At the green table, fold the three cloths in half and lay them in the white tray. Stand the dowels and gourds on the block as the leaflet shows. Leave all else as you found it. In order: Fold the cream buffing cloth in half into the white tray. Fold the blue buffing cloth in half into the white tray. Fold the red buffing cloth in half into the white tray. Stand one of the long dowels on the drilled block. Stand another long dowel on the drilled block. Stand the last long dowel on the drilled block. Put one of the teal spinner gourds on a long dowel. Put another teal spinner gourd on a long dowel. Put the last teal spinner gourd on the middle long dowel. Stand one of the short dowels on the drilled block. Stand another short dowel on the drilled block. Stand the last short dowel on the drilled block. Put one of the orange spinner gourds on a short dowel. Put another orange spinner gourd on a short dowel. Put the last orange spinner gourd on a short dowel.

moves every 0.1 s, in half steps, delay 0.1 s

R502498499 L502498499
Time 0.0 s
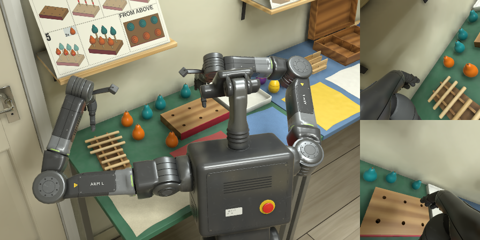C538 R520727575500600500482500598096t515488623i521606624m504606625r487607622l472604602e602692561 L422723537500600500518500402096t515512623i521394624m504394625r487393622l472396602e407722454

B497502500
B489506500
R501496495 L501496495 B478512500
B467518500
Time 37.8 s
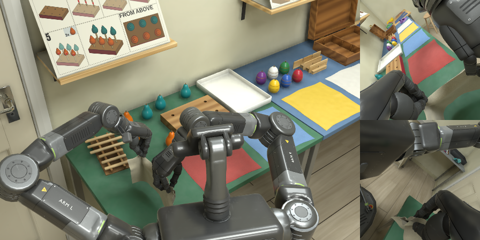C538 R491732462501600501418501443000t516539623i521554627m505555625r487548622l472549609e577710503 L468728495500600500418500443000t516454621i522449626m505460621r488453622l472413610e401679422

R502496496 L503496498
hold
hold
hold
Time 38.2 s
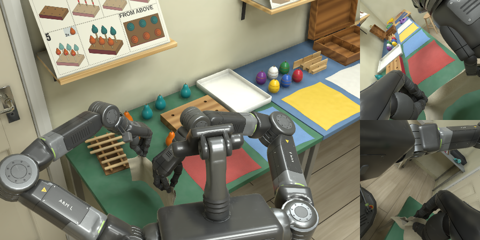C538 R491731462501600500418501443000t516539623i521554627m505555625r487548622l472549609e577710503 L468727495500600500418500443000t516454621i522449626m505460621r488453622l472413610e401679421

hold
hold
hold
hold
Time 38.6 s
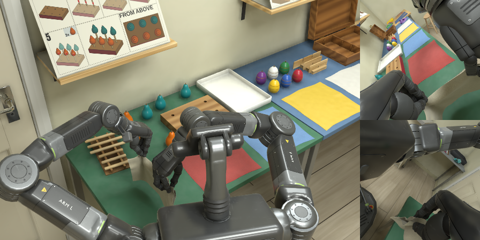C538 R491731462501600500418501443000t516539623i521554627m505555625r487548622l472549609e577710503 L468727495500600500418500443000t516454621i522449626m505460621r488453622l472413610e401679421

hold
hold
hold
hold
hold
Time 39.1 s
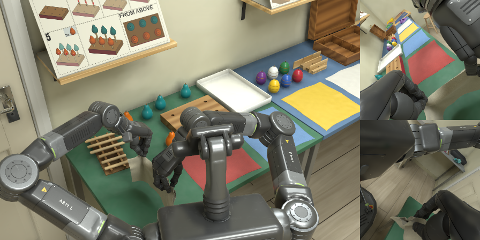C538 R491731462501600500418501443000t516539623i521554627m505555625r487548622l472549609e577710503 L468727495500600500418500443000t516454621i522449626m505460621r488453622l472413610e401679421

hold
hold
B502498500
B506494498
L504498500501498502500 B512489496
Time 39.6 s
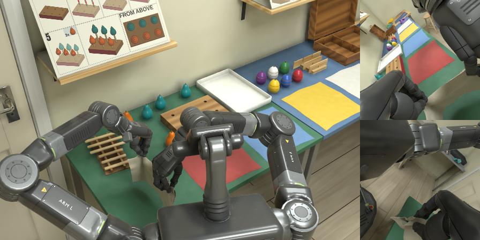C538 R491731462501600500418501443000t516539623i521554627m505555625r487548622l472549609e577710503 L468727495500600500418500443000t516454621i522449626m505460621r488453622l472413610e401679422

B518483494
B523478493
B528473491
B533468490
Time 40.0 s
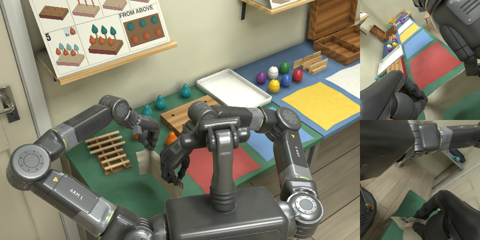C538 R498731471501600500417501444000t516539623i521554627m505555625r487548622l472549609e585710510 L476727505499600500417500444000t516454621i522449626m505460621r488453622l472413610e408678432

B537464489
B541461487
B544458486
B547454485
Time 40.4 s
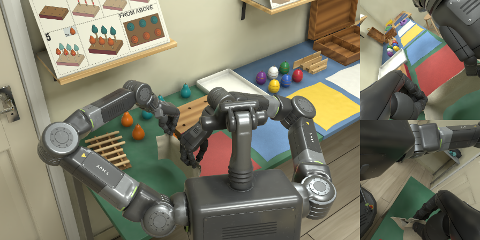C538 R513731491501600500415501447000t516539623i521554627m505555625r487548622l472549609e601710527 L492727525499600500415500447000t516454621i522449626m505460621r488453622l472413610e422678455

B548453485
B550452484
B549452484
B550451484
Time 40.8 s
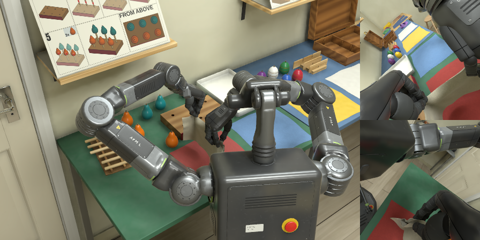C538 R535731516501600500413501451000t516539623i521554627m505555625r487548622l472549609e624710548 L516727551499600500413499451000t516454621i522449626m505460621r488453622l472413610e442678484

B549452484
B548454485
B545457486
B543458487
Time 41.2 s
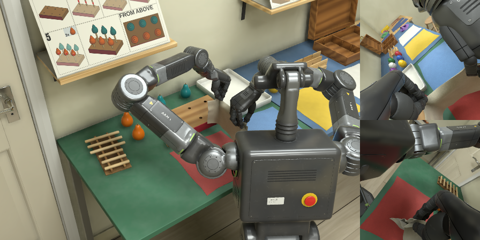C538 R558731540501600500410501456000t516539623i521553627m505555625r487548622l472549609e649710568 L541727576499600500411499455000t516454621i522449626m505460621r488453622l472413610e463678513

B538462488
B534467489
B531471490
B526475492
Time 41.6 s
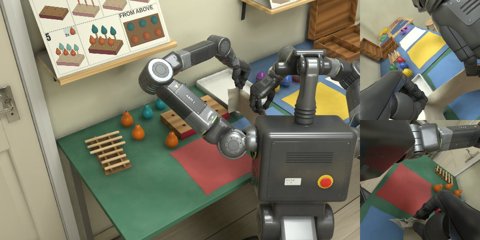C538 R578731559501600500409501459000t515539623i521553627m505555625r487548622l472549609e669710583 L562727596499600500409499459000t516454621i522449626m505460621r488453622l472413610e481678535

B520481494
B515486495
B509492497
L498498497m500501500
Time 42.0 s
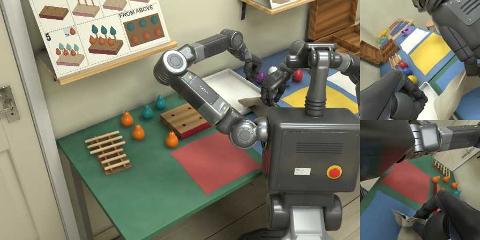C538 R588731569501600500408501461000t515539623i521553627m505555625r487548622l472549609e680710591 L573727606499600500408499461000t516453621i522449626m505462620r488453622l472413610e492678547

Li497521489m500497500r500496500
hold
Lt504475485
Lt503480488i498521490m500497501
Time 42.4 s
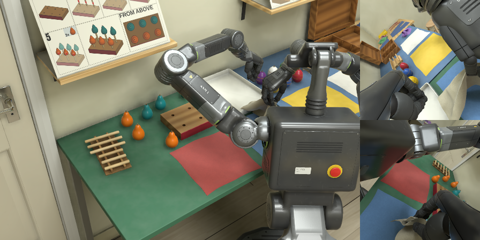C538 R588731569501600500408501461000t515539623i521553627m505555625r487547622l472549609e681710591 L573727606500600500408500461000t516452620i521447626m505461619r488450622l472412610e492678548

Lt502488493i499517493m499496503l501498499
Lt500496497i500512496m499494504
Lt499505500i499506498m499491505
Lt498511503i496500500m499491505l500497499
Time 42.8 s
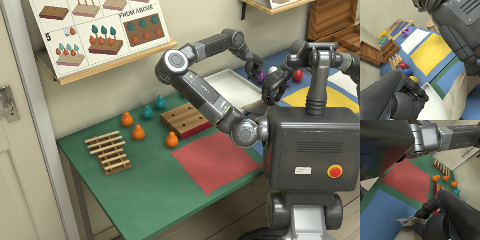C538 R589731569501600500408501461000t515539623i521553627m505555625r487547622l472549609e681710591 L573727607499600500408500461000t516451619i526449626m505459620r488449622l473413610e493678548

hold
Lt498508502
hold
L501498497t499505501i500497501m500495501r499496500
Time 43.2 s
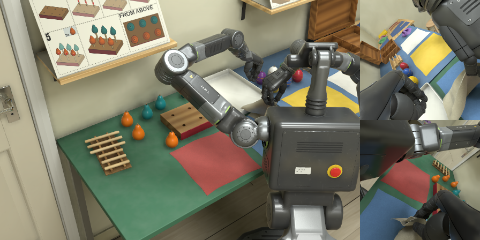C538 R589731569501600500408501461000t515539623i521553627m505555625r487547622l472549609e681710591 L573727606499600500408500461000t515460622i522449626m504451625r488449622l473412610e493678548

L498498497497500499500t500516503i500484503m500486502r499486502l500498499
L497500495494498497500t500527502i501468502m500468502r498474501l501503500
L495500496491496496500t500527501i500473500m500473501r499474500l501500500
L494502494491496496500t500517500i499478498m500484499l500498499
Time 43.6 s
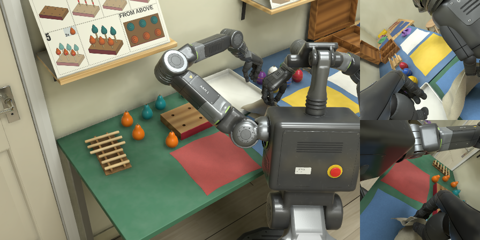C538 R589731569501600500408501461000t515539623i521553627m505555625r487547622l472549609e681710591 L573727606500600498408500460024t514475624i522437629m504437627r487436623l473414610e492679548

L494504494490498494500i499493497m500490498r501493499l500497499
L496508493490498494500t501502500i499494498r501494499l500498499
L497508495491498496500t501500500i500498498r501494499l499496499
L497508495491496496500
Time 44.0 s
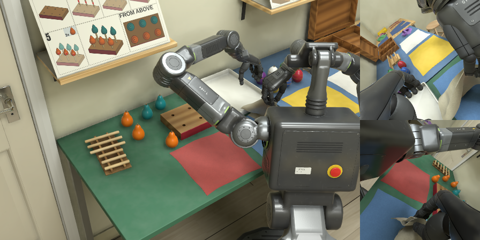C538 R589731569501600500408501461000t515539623i521553627m505555625r487547622l472549609e681710591 L572729605504599491409500458061t514492624i521417627m504416625r487419622l474416611e491681548

L497510495491496496500r500498500
L498512492491498496500l499497499
L498512492491498496500
L499512494490498494500
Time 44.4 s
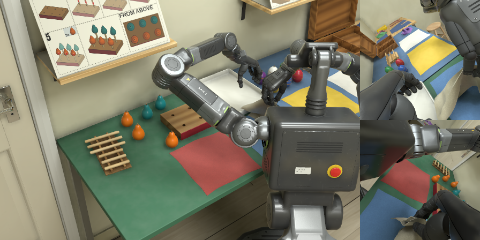C538 R589731569501600500408501461000t515539623i521553627m505555625r487547622l472549609e681710591 L571731604508598484410500456062t515492624i521415625m504414625r487414622l472411609e490683548

L499514494490496494500
L499514494491496496500
L500514496491498496500
L500516496491498496500
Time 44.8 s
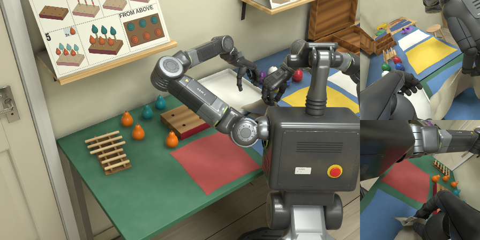C538 R589731569501600500408501461000t515539623i521553627m505555625r487547622l472549609e681710591 L570734603512597478411500454062t515492624i521415625m504414625r487414622l472412610e488686549

L501516495490496494500
L501516495493496495500
L502520492494498497500
L504522491
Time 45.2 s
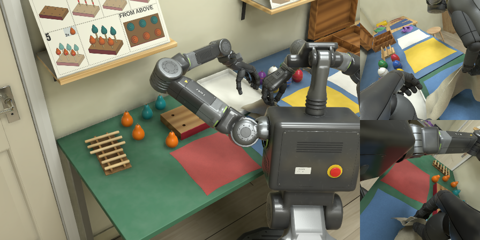C538 R589731569501600500408501461000t515539623i521553627m505555625r487547622l472549609e681710591 L570738602516595472412500452062t515492624i521415625m504414625r487414622l472412610e488688550

L506522490
L506524490
L506524490
L506520490
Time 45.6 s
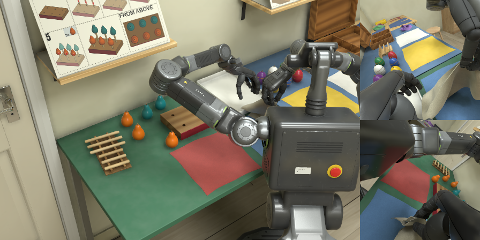C538 R589731569501600500408501461000t515539623i521553627m505555625r487547622l472549609e681710591 L571743600516594470412500452062t515492624i521415625m504414625r487414622l472412610e487690550

L505514493
L504508495
hold
hold
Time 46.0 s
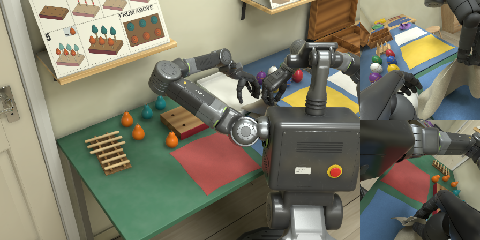C538 R589731569501600500408501461000t515539623i521553627m505555625r487547622l472549609e681710591 L572747599516594470412500452062t515492624i521415625m504414625r487414622l472412610e487691550

hold
L502500496501500497500
L503504494502498496500
L502510492503496494500
L502512492506496490500
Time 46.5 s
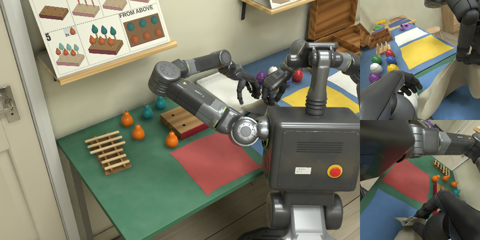C538 R589731569501600500408501461000t515539623i521553627m505555625r487547622l472549609e681710591 L572748599518594471412501452062t515492624i521415625m504414625r487414622l472412610e486692550

L504514491506496490500
L504514491506496490500
L504514491506496490500
L504514491506496490500
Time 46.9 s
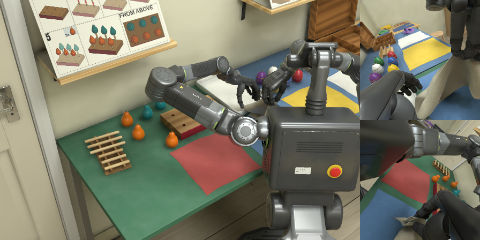C538 R589731569501600500408501461000t515539623i521553627m505555625r487547622l472549609e681710591 L572751597525593475414509450062t515492624i521415625m504414625r487414622l472412610e483696547

L504512491506496490500
L504512491504496491500
L502510492503498494500
L501508495504498495500
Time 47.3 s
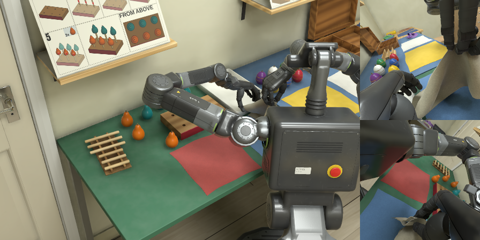C538 R589731569501600500408501461000t515539623i521553627m505555625r487547622l472549609e681710591 L573754596533592479417517448062t515492624i521415625m504414625r487414622l472412610e480701544

hold
hold
L503498498
hold
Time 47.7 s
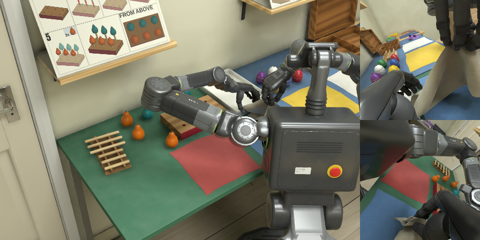C538 R589731569501600500408501461000t515539623i521553627m505555625r487547622l472549609e681710591 L573755596535592481418520447062t515492624i521415625m504414625r487414622l472412610e479702543

hold
hold
Lt500496500i500503500m500503500r500503500l500500499
Lt500494500i500506500m500505500r500505500l500502500
Lr500505500l500502499
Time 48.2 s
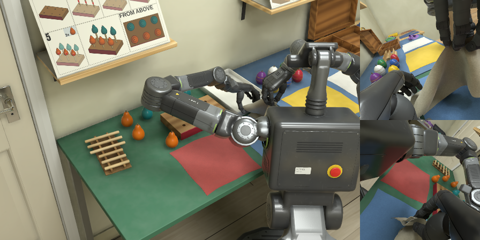C538 R589731569501600500408501461000t515539623i521553627m505555625r487547622l472549609e681710591 L573755596535592481418520447059t515490624i521416625m504416625r487416622l473414610e479702543

Lt500495500i500505500m500505500r500505500
Lt500496500i500505500m500505500r500505500
Lt500496500i500505500m500505500r500505500l500503499
Lt500496500i500504500m500505500r500505500l500506500
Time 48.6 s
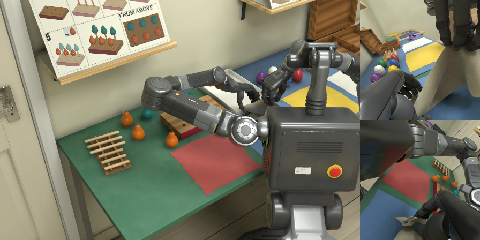C538 R589731569501600500408501461000t515539623i521553627m505555625r487547622l472549609e681710591 L573755596535592481418520447047t515484624i521423625m504422625r487422622l472415609e479702543

Lt500496500i500504500m500505500r500505500l500506500
Li500504500m500505500r500505500l500506500
Lt500497500i500504500m500505500r500505500l500506500
Lt500497500i500504500m500505500r500505500l500506500
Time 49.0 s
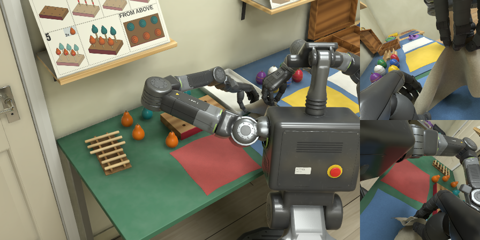C538 R589731569501600500408501461000t515539623i521553627m505555625r487547622l472549609e681710591 L573755596535592481418520447037t515480624i521428625m504428625r487428622l472423609e479702543

Lt500496500i500504500m500505500r500505500l500506500
Lt500496500i500504500m500505500r500505500l500505500
Lt500496500i500504500m500505500r500505500l500505500
Lt500496500i500504500m500505500r500505500l500505500
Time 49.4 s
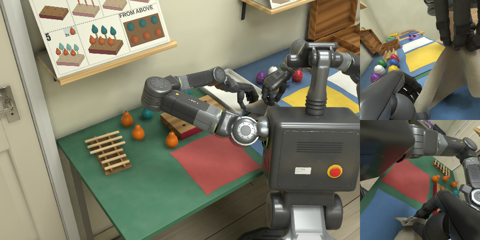C538 R589731569501600500408501461000t515539623i521553627m505555625r487547622l472549609e681710591 L573755596535592481418520447027t515476624i521433625m504434625r487434622l472430609e479702543

Lt500496500i500504500m500505500r500506500l500505500
Lt500496500i500504500m500505500r500506500l500505500
Lt499496500i500504500m500505500r500506500l500505500
Lt499495500i500504500m500505500r500506500l500505500
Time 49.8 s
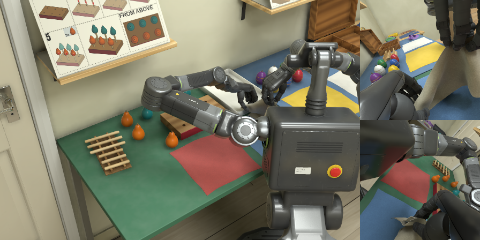C538 R589731569501600500408501461000t515539623i521553627m505555625r487547622l472549609e681710591 L573755596535592481418520447018t516472624i521438625m504440625r487441622l472436609e479702543

Lt500495500i500504500m500505500r500506500l500505500
Lt500495500i500504500m500505500r500506500l500505500
Lt500495500i500504500m500506500r500506500l500505500
Lt500495500i500505500m500506500r500506500l501505500
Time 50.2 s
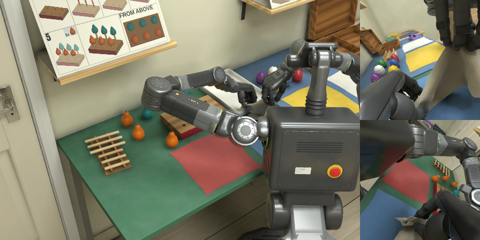C538 R589731569501600500408501461000t515539623i521553627m505555625r487547622l472549609e681710591 L573755596535592481418520447007t515466624i521443625m504446626r487448622l472442609e479702543

Lt500495500i500505500m500506500l501505500
Lt500495500i500505500l501505500
Lt500494500i500505500l500505500
Lt500492500i500506499
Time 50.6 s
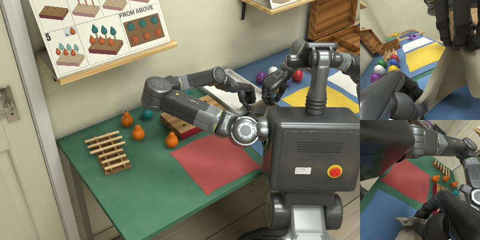C538 R589731569501600500408501461000t515539623i521553627m505555625r487547622l472549609e681710591 L573755596535592481418520447000t515463625i521447626m503451627r487453622l473448609e479702543

Lt501489497i499505498m501504498
Lt502474489i498514494m501509495
Lt505461480i497521490m502512493
Lt506456476i498523489m502513493
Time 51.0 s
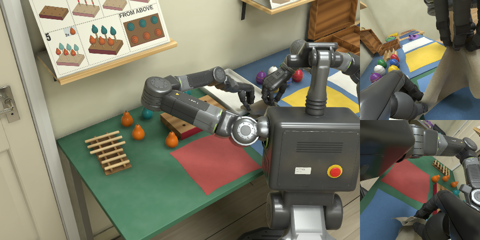C538 R589731569501600500408501461000t515539623i521553627m505555625r487548622l472549609e681710591 L573755596535592481418520447000t514463626i521450625m503452626r487453622l472451609e479702543

hold
hold
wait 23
R502498499500498500500 L498492501501500502500
L496484505502498503500
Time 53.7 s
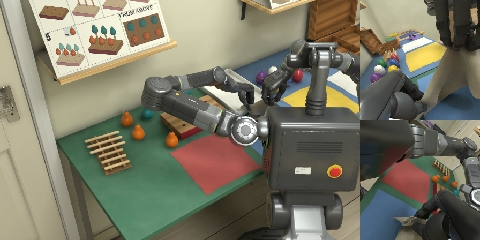C538 R589731569501600500408501461000t515539623i521553627m505555625r487548622l472549609e681710591 L573755596535592481417520447000t514462625i521449626m502453626r487453622l472451609e479702543

R502496496500496500500 L495476507504498507500
R502496496501494502500 L493472508504498511500
R503496498501492502500 L492468509505498513500
R502498499500492500500 L493468511505498513500
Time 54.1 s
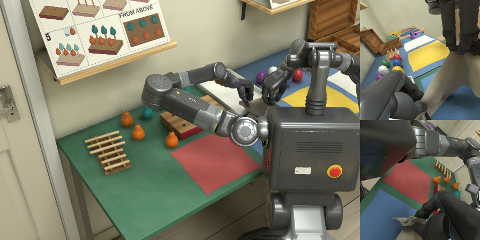C538 R589731569500600500409500458000t515539623i521553627m505555625r487548622l472549609e681710592 L572751598529594483417516446000t514462625i521449626m502453626r487453622l472451609e480700543

R502498499500492500500 L493468508505498513500
R502498499500492500500 L495468507505498513500
R503496498500492500500 L496466505507498512500
R502496496500494500500 L496466505507498512500
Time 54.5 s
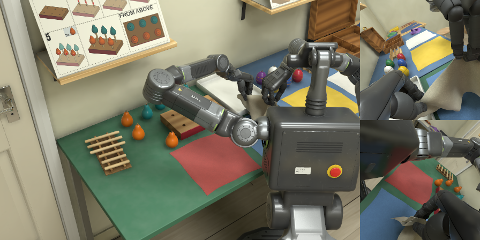C538 R589731569500600500412501453000t516539623i521553627m505555625r487547622l472549609e680712592 L570745600521597487417511446000t514462625i521449626m502453626r487453622l472451609e481694542

R501496497500494500500 L496466505507498512500
R502498499500492500500 L498466504508498514500m503511493
R503498498500492500500 L497466502508498514500
R503498498501492502500 L498466501508496514500
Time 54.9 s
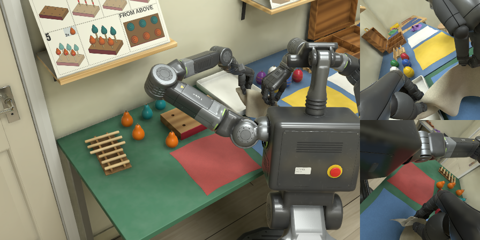C538 R589731569501600500414501448000t516539623i521554627m505555625r487547622l472549609e678712592 L568738602512599493417506445000t514461625i521449626m503453626r487453622l472451609e483689541

R503496498501494502500 L498466501508496514500
R502496499500494500500 L500466500508498514500
R501496497500494500500 L499472498506498510500
R501498497 L501480497504498507500
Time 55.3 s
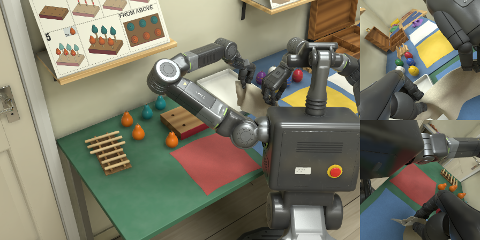C538 R589730569500600500417500444000t516539623i521554627m505555625r487547622l472549609e678713592 L567732602503600499418502443000t514461625i521449626m503453626r487453622l472451609e486683540

L501490497
L502494499501500502500
hold
hold
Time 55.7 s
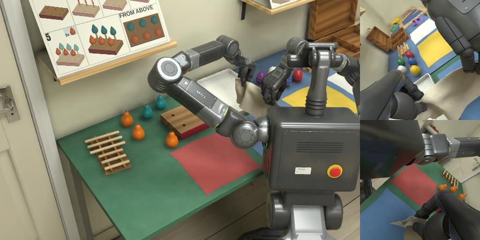C538 R589730569500600500418500443000t516539623i521554627m505555625r487547622l472549609e677713593 L567730602501600500418500443000t514461625i521449626m503453626r487453622l472451609e487681539

hold
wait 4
Le497510506
Le490528515
Le485540522
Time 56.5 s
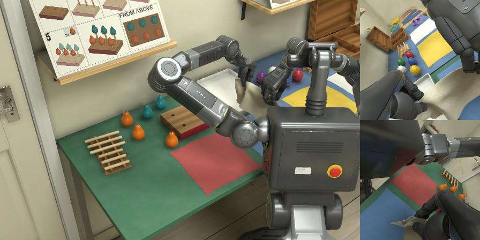C538 R589730569500600500418500443000t516539623i521554627m505555625r487547622l472549609e677713593 L567730602500600500418500443000t514461625i521449626m503453626r487453622l472451609e487681539

Le486544524
Le488544523
Le491544524
Le492540523
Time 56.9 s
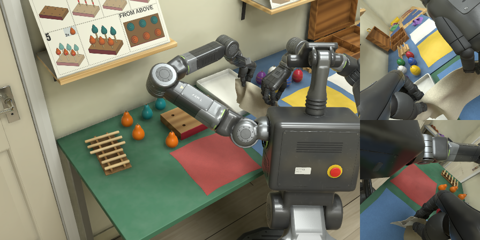C538 R589730569500600500418500443000t516539623i521554627m505555625r487547622l472549609e677713593 L567730602501600500418500443000t514461625i521449626m503453626r487453622l472451609e484690544

Le493538520
Le496538521
Le500538523
Le500534521
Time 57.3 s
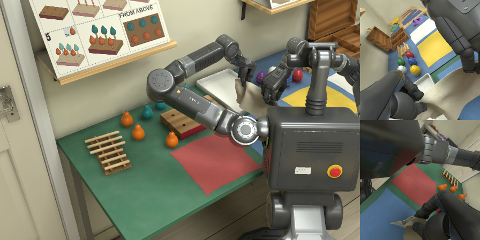C538 R589730569500600500418500443000t516539623i521554627m505555625r487547622l472549609e677713593 L567730602501600500418500443000t514461625i521449626m503453626r487453622l472451609e482698548

Le499534519
Le501530518
hold
hold
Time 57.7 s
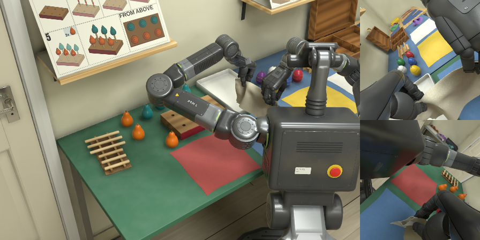C538 R589730569500600500418500443000t516539623i521554627m505555625r487547622l472549609e677713593 L567730602501600500418500443000t514461625i521449626m503453626r487453622l472451609e482705552

hold
R497498506 L499498505503500501500
R492498514 L492498514505500504500
R486500524 L483498523507500505500
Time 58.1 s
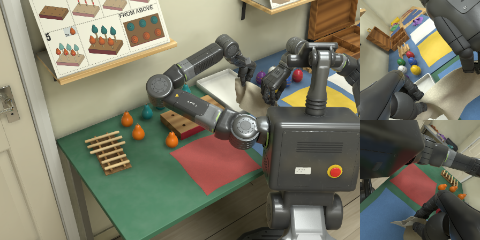C538 R588730570500600500418500443000t516539623i521554627m505555625r487547622l472549609e677713593 L566730603500600501418501443000t514461625i521449626m503453626r487453622l472451609e482705552

R480500530 L479498531508500507500
R478500534 L478500534508500507500
R478498534500498500500 L480500533511500507500e500492496
R480498533 L478498534511500507500
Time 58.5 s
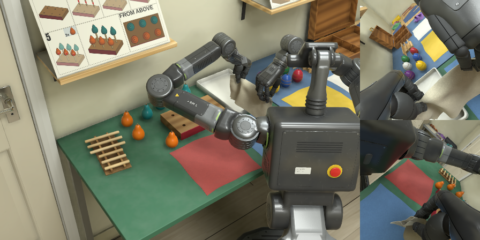C538 R584731577500600500418500443000t516539623i521554627m505555625r487547622l472549609e673714593 L561731610496600506418500443000t514461625i521449626m503453626r487453622l472451609e482705552

R479500531 L478496534511500507500
R480500533 L478498534511500507500
R480500533e477494500 L480500533511500507500
R480498533e477492500 L478500534508500507500
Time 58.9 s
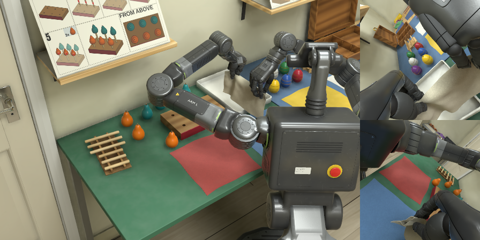C538 R579731584500600500418500443000t516539623i521554627m505555625r487547622l472549609e668714594 L556731618491599514418500443000t514461625i521449626m503453626r487453622l472451609e482704552

R479498531e474496499 L479498531508502507500
R483500526e477500500 L483498526508500507500
R488498516 L489498518507500505500
R497498506
